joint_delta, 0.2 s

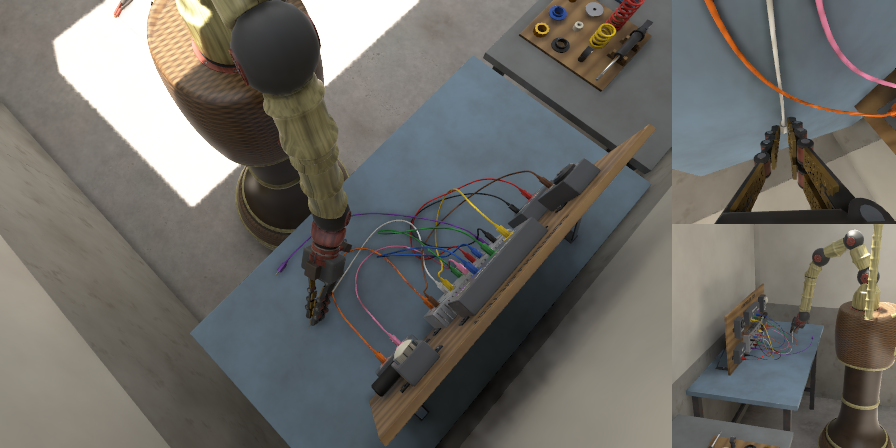R joints 4 28 81 62 50 -42 17, 584 -180 43, 50 -55 -67, 86 39 33, 12. Torso joints 416. Base. Camera 679 -135 1046, -25 12 -96, 55 83 -4

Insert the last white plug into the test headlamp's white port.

R525415524556393521488488 B500500500
